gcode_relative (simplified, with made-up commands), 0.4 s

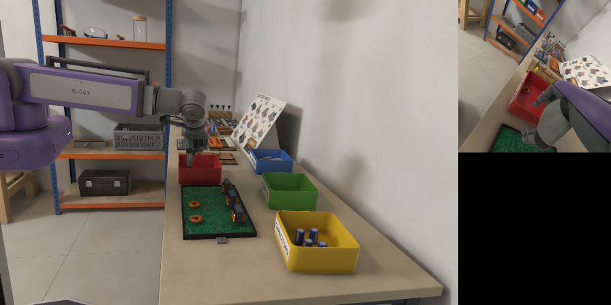R 535 -16 100, 0 1 -100, 26 97 1, 24, tips 15 17 122, 15 77 123, 6 36 85, -9 31 75, -18 31 68. Base. Camera 372 -958 417, 28 92 -28, 96 -28 6

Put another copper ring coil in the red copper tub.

G91 G1 X-7.4 Y-96.8 Z-10.0 A-0.1 B0.1 C-5.4 S23.8
M100 (ring) 0.2 -0.1 1.1
M100 (little) 0.0 0.9 1.6
